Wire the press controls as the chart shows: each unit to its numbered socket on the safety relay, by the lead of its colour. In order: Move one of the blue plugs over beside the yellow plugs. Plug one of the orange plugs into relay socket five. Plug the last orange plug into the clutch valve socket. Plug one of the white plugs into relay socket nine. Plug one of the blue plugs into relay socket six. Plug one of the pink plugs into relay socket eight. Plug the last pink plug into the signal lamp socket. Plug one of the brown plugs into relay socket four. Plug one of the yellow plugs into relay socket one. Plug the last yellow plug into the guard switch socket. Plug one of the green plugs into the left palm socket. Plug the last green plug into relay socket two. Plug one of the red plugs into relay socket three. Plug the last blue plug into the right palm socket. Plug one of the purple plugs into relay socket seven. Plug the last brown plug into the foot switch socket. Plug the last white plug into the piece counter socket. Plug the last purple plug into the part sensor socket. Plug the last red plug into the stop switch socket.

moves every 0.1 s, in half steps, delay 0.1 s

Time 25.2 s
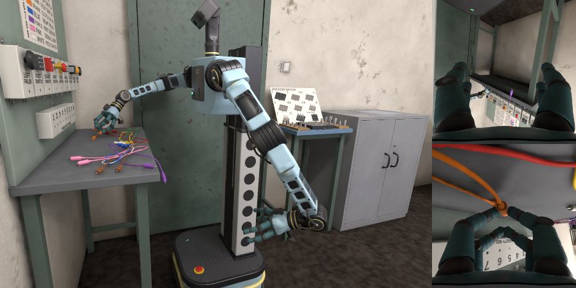C513 R361555559466567434589501454008t518488629i519512630m481505627r481495627e430496645 L540621456417539541461512409112t519566631i519434631m481434631r481566631e544536441

R528528502499506498500
R511528502t500516493i500472484m500481488r500519488
R503520500t500510496i500481490m500489494r500511494
Rt500507498i500485493m500493497r500507497
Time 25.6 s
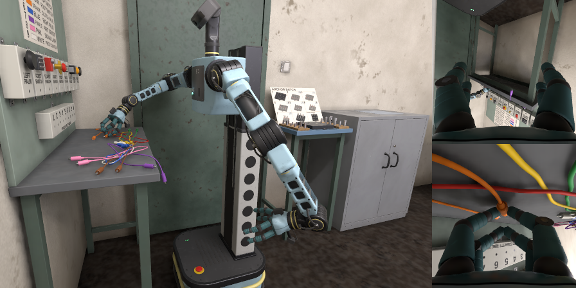C513 R366560559463567435587500450008t518488629i519512630m481505627r481495627e434496648 L540621456417539541461512409112t519566631i519434631m481434631r481566631e544536441

Rr500507496
Rt500509496i500483492m500491495r500510495
Rt500512494i500479489m500487492r500513492
Rt500510496i500483492m500488494r500512494
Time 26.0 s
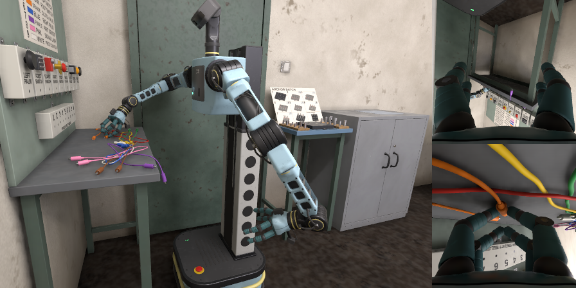C513 R366561559463567435587500451009t518487629i519512630m481506627r481494628e434496648 L540621456417539541461512409112t519566631i519434631m481434631r481566631e544536441

Rt500503499i500494497m500496498r500504498
Rt500498500i500501500m500502500r500499500
Rt500496500i500503500m500504500r500496500
Rt500495500i500505500m500505500r500495500
Ri500504500
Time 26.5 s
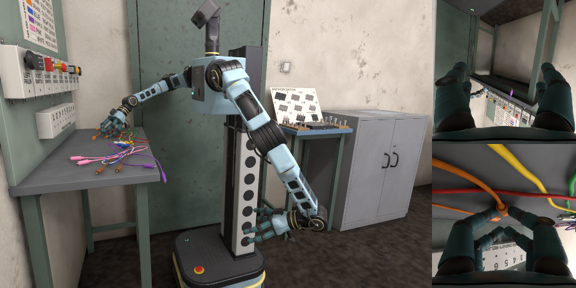C513 R366561559463567435587500451013t518485629i519513630m481508628r481493628e434496648 L540621456417539541461512409112t519566631i519434631m481434631r481566631e544536441

hold
Rt500501500i500503500
hold
hold
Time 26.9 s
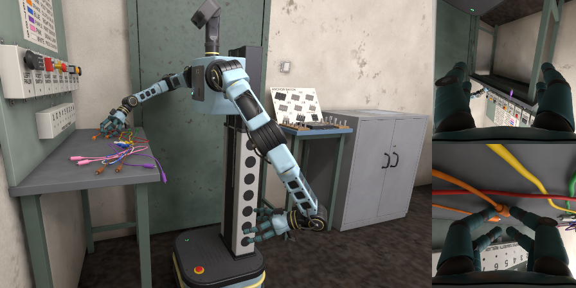C513 R366561559463567435587500451019t518481629i519516629m481511628r481489628e434496648 L540621456417539541461512409112t519566631i519434631m481434631r481566631e544536441

R502496499502500499500i500502500
R504476502513500494500i500502501
R505452507522500487500t500499501m500503501r500497501
R505436511530500484500t500498501i500502501m500506502r500494502e485476493
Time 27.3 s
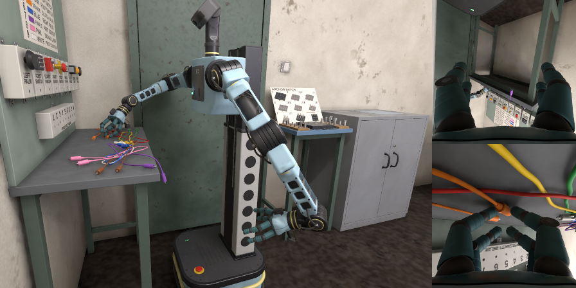C513 R366560559464569437587500451019t518483629i519518629m481511628r481489628e434496648 L540621456417539541461512409112t519566631i519434631m481434631r481566631e544536441

R505436511532500483500t500497502m500508503r500492503
R506454508524500488500
R503476505i500501501m500505502r500495502
Ri500501501
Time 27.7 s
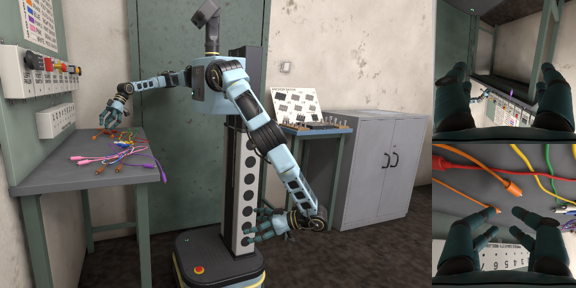C513 R367550561471582450587500450024t518480631i519520630m481518630r481482630e432492646 L540621456417539541461513409112t519566631i519434631m481434631r481566631e544536441

hold
hold
Rm500501500r500499500
hold
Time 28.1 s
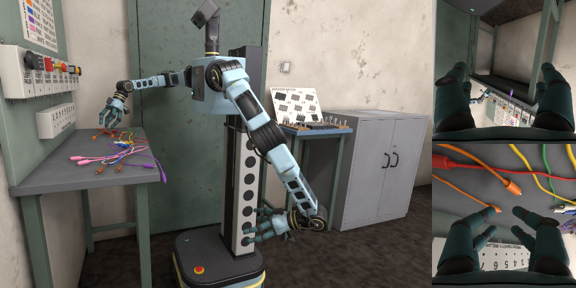C513 R367549562472583451587500451025t518479631i519521631m481520631r481480631e431492646 L540621456417539541461512409112t519566631i519434631m481434631r481566631e544536441

hold
R501500502
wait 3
Re499514498
Re502520499 Le500502500
Re503530498
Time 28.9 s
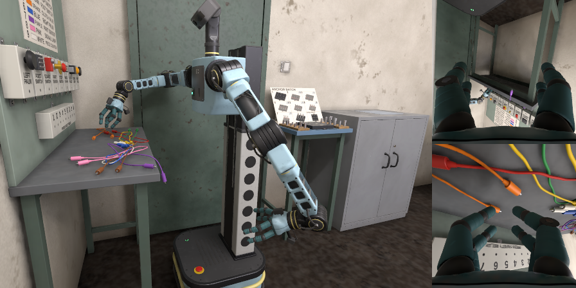C513 R367549562472583451587500451025t518479631i519521631m481521631r481479631e431492646 L540621456417539541461513409112t519566631i519434631m481434631r481566631e544536441

Re504532499
R501500502500500500500e503528498
R500500500e503528498
Re502530496
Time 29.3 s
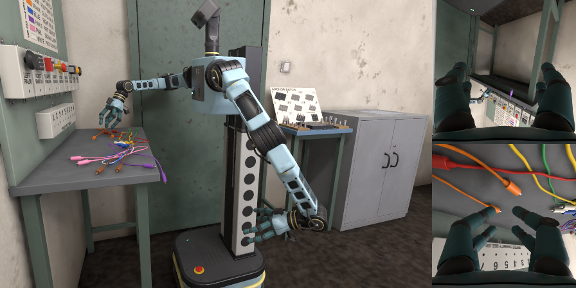C513 R367549562472583451587500451025t518479631i519521631m481521631r481479631e432497646 L540621456417539541461513409112t519566631i519434631m481434631r481566631e543536441

Re505536497
hold
Re503518498
hold
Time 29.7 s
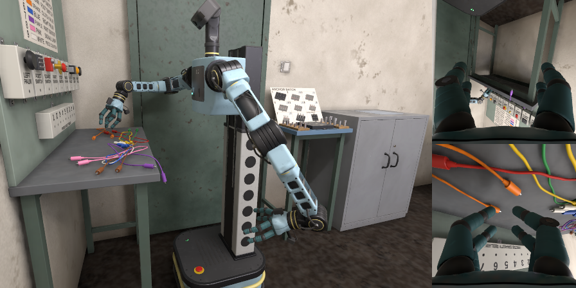C513 R367549562472583451587500451025t518479631i519521631m481521631r481479631e433503646 L540621456417539541461512409112t519566631i519434631m481434631r481566631e543536440

hold
hold
hold
R503452500502474499500
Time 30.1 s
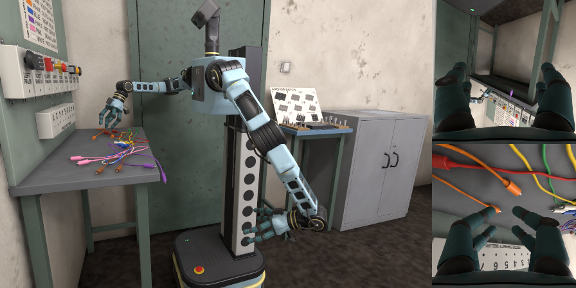C513 R367549562472583451587500451025t518479631i519521631m481521631r481479631e433504646 L540621456417539541461513409112t519566631i519434631m481434631r481566631e543536440

R502408499503450498500
R491396491503434498500
R480422482503432498500
R465492475502434499500
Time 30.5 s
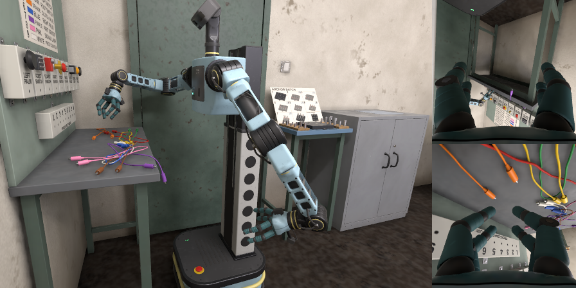C513 R367536561488584447597500477025t518479631i519521631m481521631r481479631e429504643 L540621456417539541461512409112t519566631i519434631m481434631r481566631e543536440

R455558471503440500500
R438596468503456500500
R429598469503474500500
R448568478501488502500
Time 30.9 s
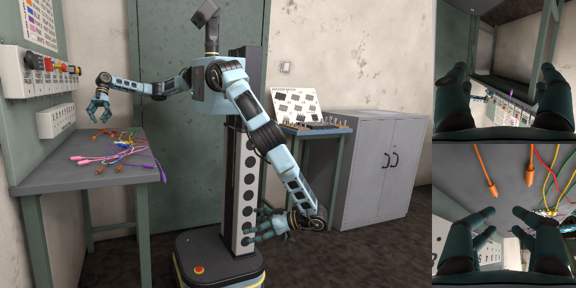C513 R358545556507584447599498511025t518479631i519521631m481521631r481479631e418510628 L540621456417539541461513409112t519566631i519434631m481434631r481566631e543536440

R475534488
hold
hold
hold
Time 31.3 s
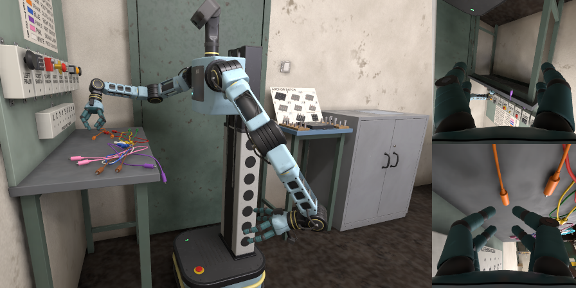C513 R353551554508585447599499514025t518479631i519521631m481521631r481479631e415513620 L540621456417539541461513409112t519566631i519434631m481434631r481566631e543536440

R502512499487502499500
R502524496474502498500
R503532498466502497500
R502532499464502498500
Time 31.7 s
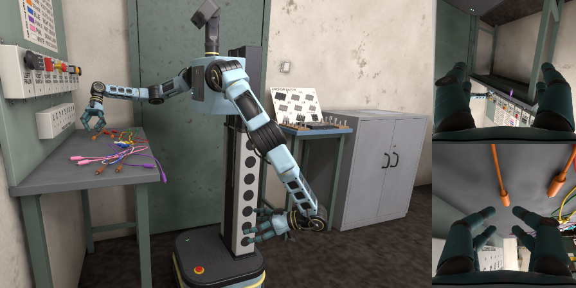C513 R353554553508579440599500513025t518479631i519521631m481521631r481479631e416515621 L540621456417539541461513409112t519566631i519434631m481434631r481566631e543536440

R502532499472502498500
R502528499480502499500
R502524499
R503522500494502499500
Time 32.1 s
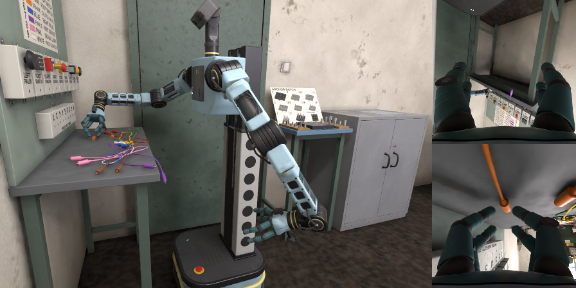C513 R353559552508568428599501512025t518479631i519521631m481521631r481479631e419520621 L540621456417539541461513409112t519566631i519434631m481434631r481566631e543536440

R503514500
hold
Ri500501500
Rt500499500
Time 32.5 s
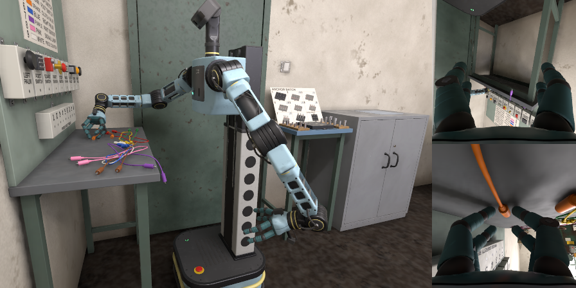C513 R353561552508567426599500511025t518479631i519520630m481521631r481479631e419521621 L540621456417539541461513409112t519566631i519434631m481434631r481566631e543536440

hold
Rt501506500i500495501m500494500r500506500
R501502502t500505500i500490501m500489500r500511500
R500500503t500506500r500505500
R498500501t500506500i500494500m500495500r500506500
R498502501t500502500i500497499r500502500
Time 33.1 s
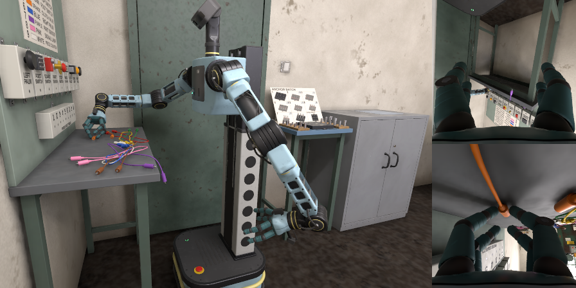C513 R353560552508567426599500511014t518485631i519514632m481512631r481486631e419521621 L540621456417539541461512409112t519566631i519434631m481434631r481566631e543536440

R500508500t500510495i500483492m500486493r500517493
R500514500t500518490i500470482m500473484r500528484
R498518501501500502500t500520489i500466480m500471482r500529482
R498522501t500518491i500468481m500476485
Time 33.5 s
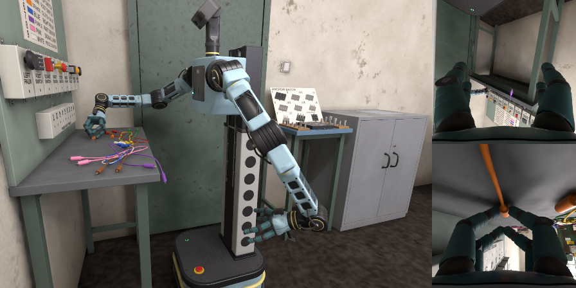C513 R354561552508567426599500511008t518489630i519513631m481505628r481495628e419521621 L540621456417539541461512409112t519566631i519434631m481434631r481566631e543536440

R497522502t500520490i500465478m500474482r500527482
Rt500521489i500464477m500473481r500527481
Rt500522488r500528480
hold
R497506502
R497486502
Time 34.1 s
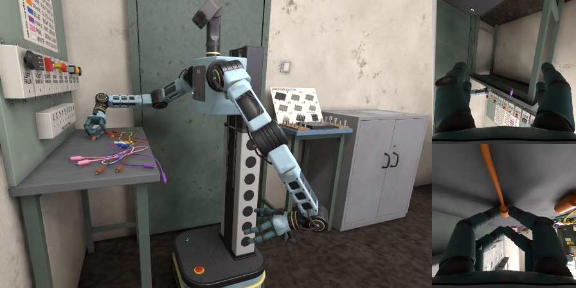C513 R354561552508567426599500511008t518489629i519513630m481505628r481495628e419521621 L540621456417539541461512409112t519566631i519434631m481434631r481566631e543536441

R497468502
R503446500501504502500
R523420494514524500500t501516492i500471483m500479487r500521487e513464550
R543398484526546499500t501510496i500479491m500488494r500513494
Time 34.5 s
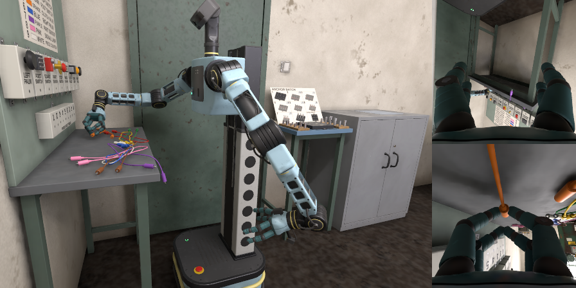C513 R353555552507568427600500509008t518489629i519513631m481505628r481495628e419520622 L540621456417539541461513409112t519566631i519434631m481434631r481566631e543536440

R554392476530564498500i500480491r500512494
R556400468527572496500t500513495i500477489m500485492r500515492
R544420459518576495500t500515493i500473486m500482489r500519489
R534442451511578495500t499517492i500471484m500479488r500521487
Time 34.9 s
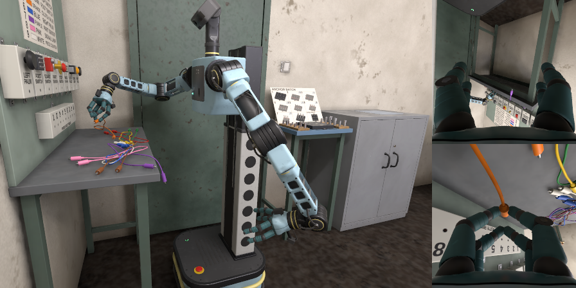C513 R361537548482581444596501471008t519488630i519513631m481505628r481494629e422511633 L540621456417539541461512409112t519566631i519434631m481434631r481566631e543536440

R522464445502580499500t500518491i500469482m500477486r500523485
R516480442495580506500t500520490i500467480m500475484r500525483
R507492441486574515500i500468480m500476484r500524484
R501500438481568521500t500519490i500469481m500477485
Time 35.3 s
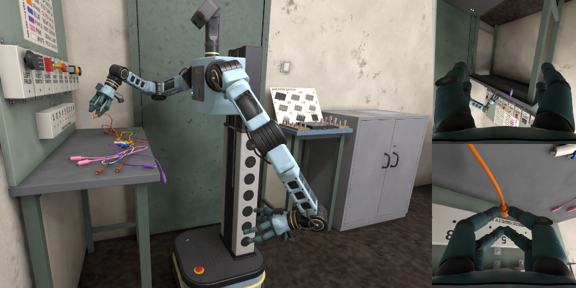C513 R364531539457581460571502429008t519488630i519512631m481505628r481495629e418510628 L540621456417539541461513409112t519566631i519434631m481434631r481566631e543536440

R489508436478556525500
R481514438480546527500t500518491r500523485
R472520444486532522500
R468522451491522519500
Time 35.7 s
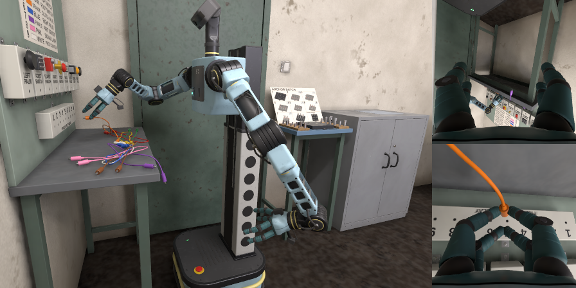C513 R361532527434569470543501410008t519489630i519512631m481505628r481495629e415516617 L540621456417539541461513409112t519566631i519434631m481434631r481566631e543536440

R473518465495514511500
R481514479
R489508491498504501500
R496504498500502500500t499516492i501472484m500480488r500520487
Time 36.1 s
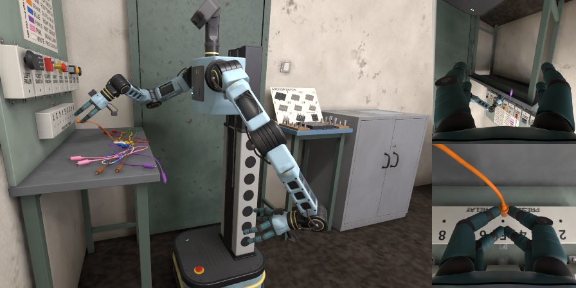C513 R356535521428564474535501406008t519489630i519512631m481505628r481495629e413519608 L540621456417539541461513409112t519566631i519434631m481434631r481566631e543536440

Rt499510496i501481491m500488494r500512494
Rt499508497i501485493m500493496r500508496
Rt500508497i501484493m500492496
Ri502484493
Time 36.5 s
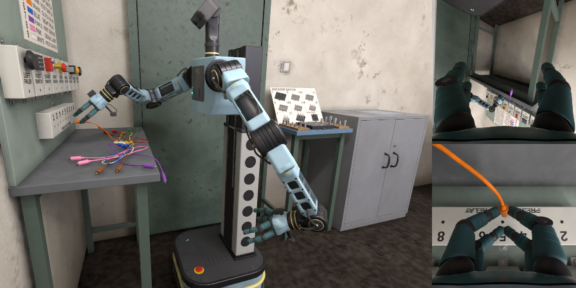C513 R356536521428564474534501406009t518488630i519513631m481506629r481494629e413519607 L540621456417539541461513409112t519566631i519434631m481434631r481566631e543536440

Ri502484493
R501500504i502484493
Ri502484493
Ri502484493
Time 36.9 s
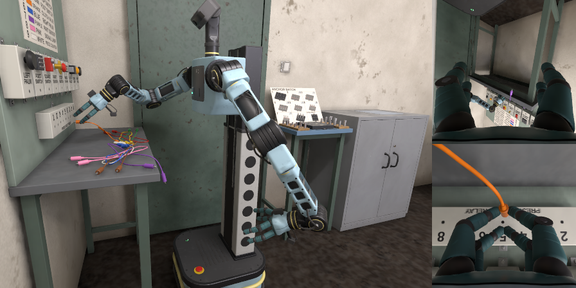C513 R356536521428564474534501406009t518488630i519513631m481506629r481494629e413519607 L540621456417539541461513409112t519566631i519434631m481434631r481566631e543536440

Ri502484493
Ri502484493
Ri502484493
Ri502484493
R495492503500504503500i502484493
R486484500496512508500i502484493
R479480498496516508500i502484493
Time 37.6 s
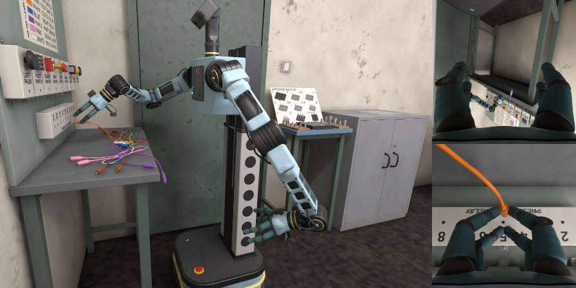C513 R356536521427564475534501406009t518488630i519513631m481506629r481494629e413519607 L540621456417539541461513409112t519566631i519434631m481434631r481566631e543536440

R478486496i502484493
R483492497i502484493
R490496500i502484493
R497498502500500503500i502484493
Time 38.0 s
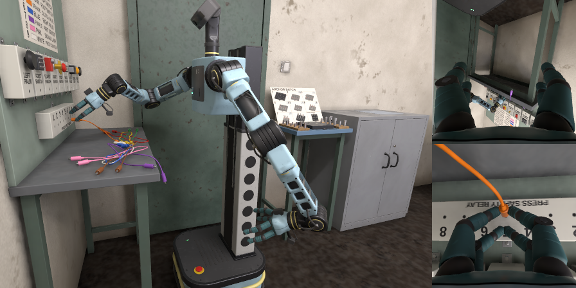C513 R352533520424561479527500404009t518488630i519513631m481506629r481494629e412519604 L540621456417539541461513409112t519566631i519434631m481434631r481566631e543536440

Ri502484493
Ri502484493
Ri502484493
R498498501499500498500i502484493
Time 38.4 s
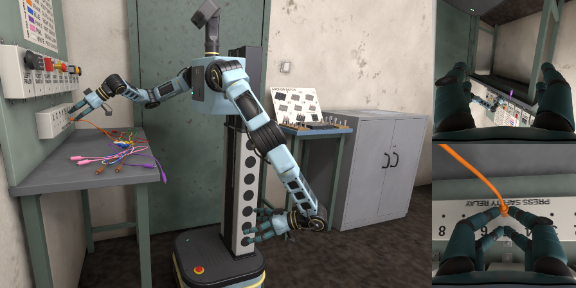C513 R351533520423560479527501404009t518488630i519513631m481506629r481494629e412519604 L540621456417539541461513409112t519566631i519434631m481434631r481566631e543536440

R494498499500500497500i502484493
R490498497500500497500i502484493
R489498495i502484493
R492500496498500504500i502484493
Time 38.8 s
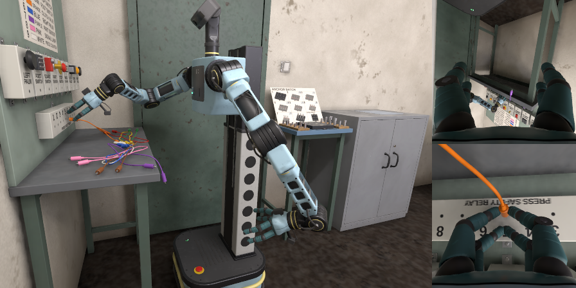C513 R350533520424561479527500404009t518488630i519513631m481506629r481494629e412519603 L540621456417539541461513409112t519566631i519434631m481434631r481566631e543536440

R497498500496500515500i502484493
R502498503493500522500i502484493
R504498502492500520500t500511496i502481491m500488494r500512494
R501498502493500515500t500513495i502478489m500485492r500515492
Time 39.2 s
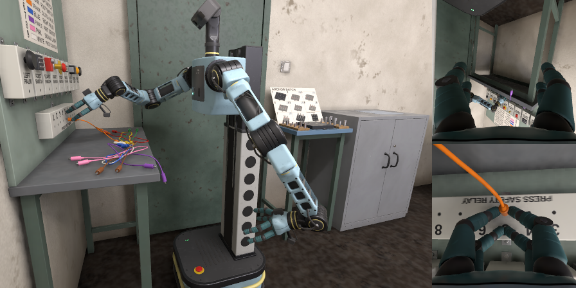C513 R349533519419554477527500404009t518488630i519513631m481506629r481494629e412520603 L540621456417539541461513409112t519566631i519434631m481434631r481566631e543536440

Rt500515493i502475486m500482489r500518489
R496498501t500517492i502472485m500480488r500520488
R489498498t500518491i502470483m500478486r500522486
R488498496t500519490i502469481m500477485r500524484
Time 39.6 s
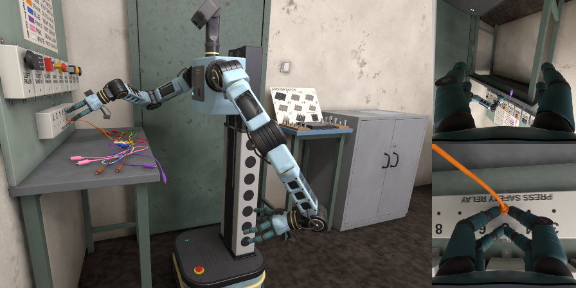C513 R349533519417550476527499404008t519488630i519512631m481505628r481495629e413521605 L540621456417539541461513409112t519566631i519434631m481434631r481566631e543536440

R489498498i502469481
Rt499519490i502468480m500476484
Rt499520490i502467479m500475483r500526483
Ri502466478m500474482r500526482
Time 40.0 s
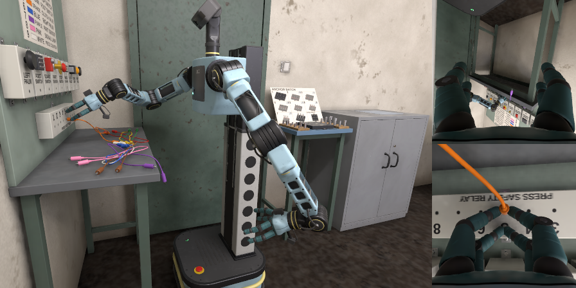C513 R349532519417551476527500404007t519489629i519512631m481505628r481495629e413521604 L540621456417539541461512409112t519566631i519434631m481434631r481566631e543536440

Ri502466478
Ri502466478
Ri502466478
R494500502t500511495i501481491m500486492r500514492
R498500504t500501500i500501500m500501500r500501500
R500500503t500498500i500502500m500502500r500498500
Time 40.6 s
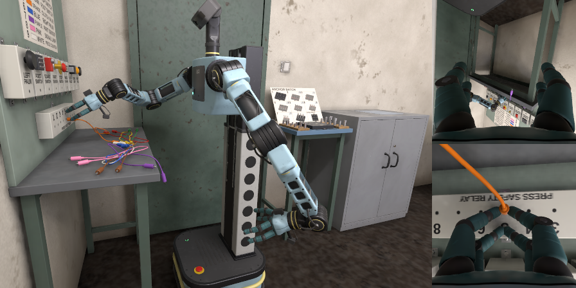C513 R349532519417551476527499404008t519489629i519513631m481505628r481495629e413521604 L540621456417539541461512409112t519566631i519434631m481434631r481566631e543536440

Rt500496500i500504500m500504500r500496500
R501504502499496508500t500496500m500503500r500496500
R505510504495492518500
R506512505495490521500t500499500
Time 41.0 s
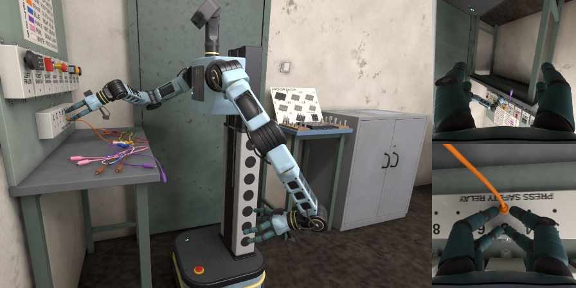C513 R349533519416548475528500404016t519485630i519516631m481509629r481491629e413521605 L540621456417539541461513409112t519566631i519434631m481434631r481566631e543536440

R506508505495492513500i500501500m500505501r500495501
Rt500499501i500501500m500507502r500494501
Rt500498501m500507502r500493501
R501498502i500501500m500506501r500495501
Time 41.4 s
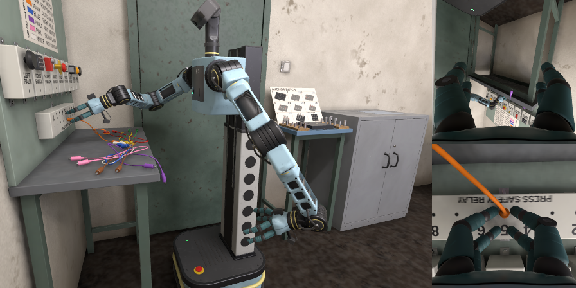C513 R349534519414541470532500405018t519484630i519518631m481514630r481486630e415523609 L540621456417539541461513409112t519566631i519434631m481434631r481566631e543536440

Rm500504501
Rr500498501
Rt500504501i500495500m500496501r500503501
R502498503497500507500
R504498502497500510500i500495500m500495500r500505500
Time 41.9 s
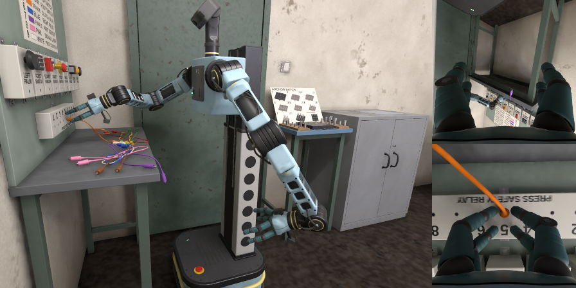C513 R349534519414541470532500405019t519483631i519518631m481518631r481483631e415523609 L540621456417539541461513409112t519566631i519434631m481434631r481566631e543536440

R504498502497500510500t500505500i500495500m500495500r500505500
Rt500510496i500486494m500486494r500514494
Rt500517491i500475487m500476487r500524487
Rr500521488
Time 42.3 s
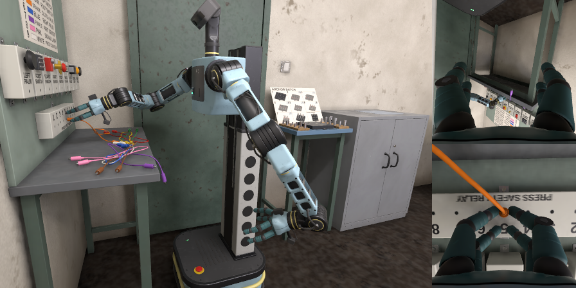C513 R349534519412536470532500405011t519487632i519514632m481510631r481489631e416524610 L540621456417539541461513409112t519566631i519434631m481434631r481566631e543536440

R501498502t500515493i500476488m500484492r500515492
R501496502500500503500m500484492r500516492
R497494502t500517493i500473486m500482490r500518490
R490496500500500503500t500517492i500473485m500481489r500519489
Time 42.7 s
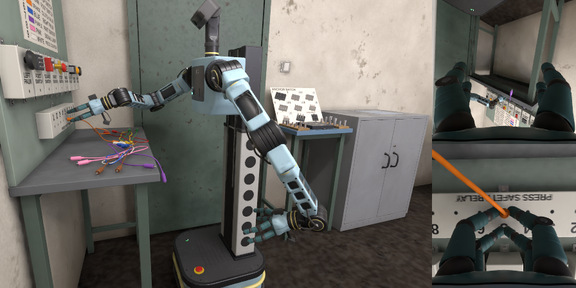C513 R349534519412536470532500405008t519488630i519512631m481505628r481494628e416524610 L540621456417539541461513409112t519566631i519434631m481434631r481566631e543536440

R486496498t500518492i500472484m500480488r500520488
R480498497t500519491i500470482m500478486r500522487
R478498496498500501500i500469482m500477486r500522486
R478500496i500470483m500478486
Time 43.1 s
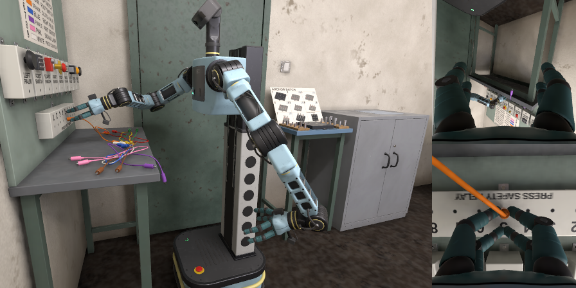C513 R349533519411535470533500405008t519489630i519512631m481505628r481495628e416524609 L540621456417539541461512409112t519566631i519434631m481434631r481566631e543536440

R480500497
Rt499520490i500471483
hold
hold
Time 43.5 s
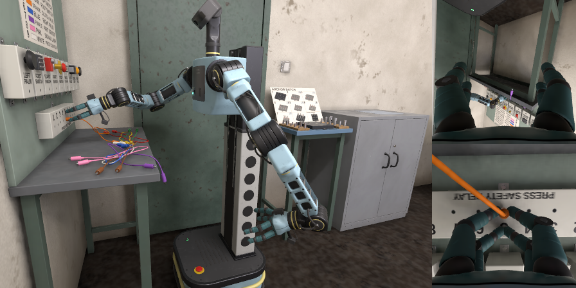C513 R348533519412535469533500406007t519488630i519512630m481505628r481495628e416524608 L540621456417539541461512409112t519566631i519434631m481434631r481566631e543536440

R496498501
R505496504
R506496505
R505496504
hold
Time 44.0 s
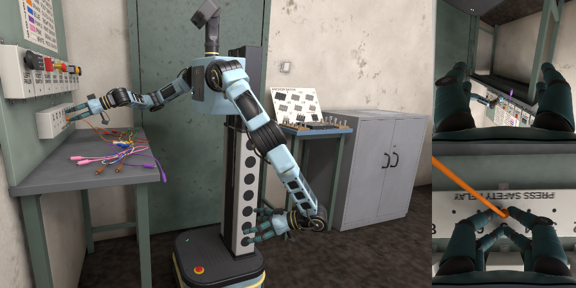C513 R348533519411535469533500406008t519488630i519512631m481505628r481495628e416524609 L540621456417539541461513409112t519566631i519434631m481434631r481566631e543536440

hold
Rt500510496i500484493m500489494r500511494
Rt501500500i500500499m500501500r500501500
Rt500498500i500502500m500502500r500498500
R501498502t500496500i500504500m500504500r500496500
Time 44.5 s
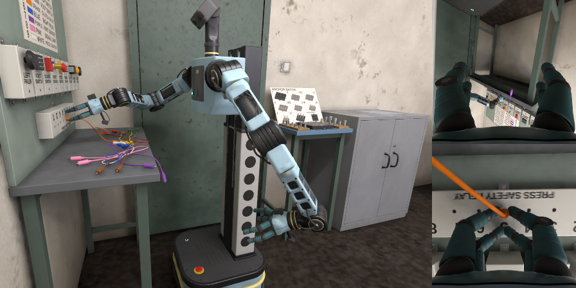C513 R348533519411534469533500405011t519487631i519514631m481507629r481494629e416524609 L540621456417539541461513409112t519566631i519434631m481434631r481566631e543536440

Rt499492500i500507500m500509501r500490501
Rt499491500i500508500m500511502r500489502
Rt499495500i500505500m500510502r500490502
Rt500499500i500502500m500507501r500493501
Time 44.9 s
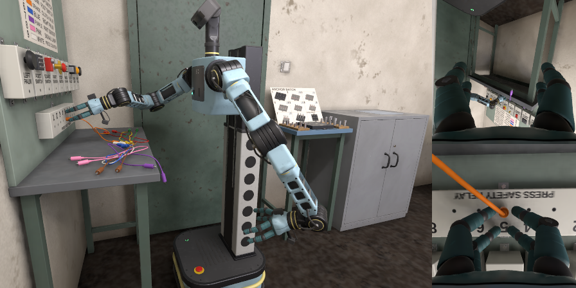C513 R348533519411534469533500405026t519479631i519520631m481515630r481485630e416524609 L540621456417539541461513409112t519566631i519434631m481434631r481566631e543536440

Rr500496501
Rm500504501
hold
Rr500499500
R509494506503500493500
R524488510507500478500r500499500
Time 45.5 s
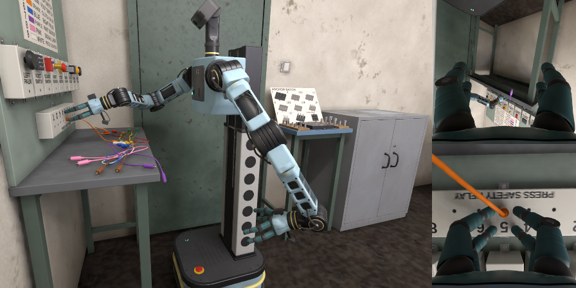C513 R348533519411534469533500405026t519479631i519521631m481520631r481480631e416524609 L540621456417539541461513409112t519566631i519434631m481434631r481566631e543536440

R542478514512500465500
R554470518514500458500
R568454523516500457500e478460493
R581438528516500457500
